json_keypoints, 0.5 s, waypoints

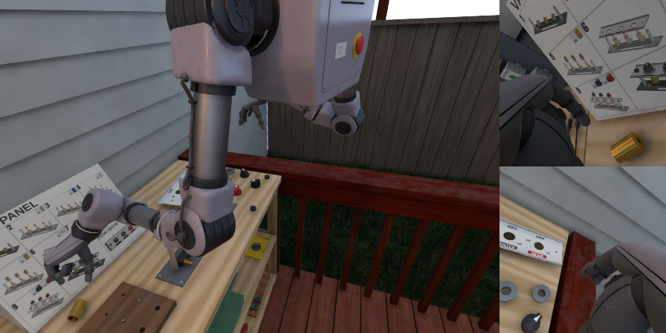R 400 -329 286, -1 0 -100, 100 0 -1, 96, tips 15 -12 123, 26 105 124, 5 106 125, -16 106 122, -40 102 103. L 386 473 124, -19 22 -96, -66 -75 -5, 33, tips 15 -13 124, 23 -79 126, 5 -43 74, -11 -40 66, -27 -38 59. Base. Camera -262 534 686, 54 -68 -49, -80 -60 -4
{"right": {"points": [401.1, -329.5, 405.8, 342.5, -329.6, 286.1, 458.5, -329.3, 285.5], "thumb": [15.0, -12.1, 123.1], "index": [25.9, 105.4, 124.4], "middle": [5.0, 106.3, 125.3], "ring": [-16.1, 106.2, 121.7], "little": [-39.7, 102.0, 103.2]}, "left": {"points": [408.3, 445.8, 239.1, 368.4, 452.9, 123.1, 403.2, 492.6, 125.6], "thumb": [15.0, -13.4, 124.3], "index": [23.4, -79.1, 125.6], "middle": [5.0, -43.5, 73.9], "ring": [-11.3, -40.5, 65.9], "little": [-27.1, -37.8, 59.1]}, "base": [0.0, 0.0, 0.000]}

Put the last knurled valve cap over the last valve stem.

{"right": {"points": [400.0, -330.0, 405.7, 341.4, -330.1, 286.0, 457.4, -329.8, 285.4], "thumb": [15.0, -12.0, 123.1]}, "left": {"points": [407.5, 445.1, 238.7, 367.4, 452.2, 122.7, 402.5, 492.1, 125.2], "thumb": [15.6, -12.7, 124.3], "index": [23.5, -79.2, 125.6], "middle": [5.0, -43.9, 73.2], "ring": [-11.5, -40.5, 65.4], "little": [-27.2, -37.8, 59.1]}, "base": [14.7, 5.9, 0.023]}
